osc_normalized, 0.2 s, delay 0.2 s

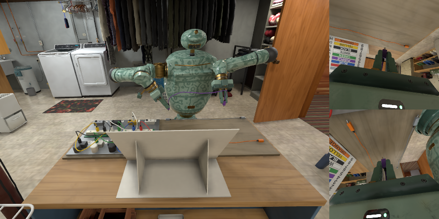R 481 -225 188, 0 57 -82, -100 -1 0, 12. L 472 102 188, 57 -4 -82, 8 100 0, 12. Base. Camera 1247 -303 537, -90 8 -43, 10 99 -3

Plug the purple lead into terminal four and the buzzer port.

[0.000, -0.002, -0.001, 0.000, 0.000, 0.000, 1.00, 0.000, -0.002, 0.000, 0.000, 0.000, 0.000, 1.00, 0.035, -0.247, -0.110]
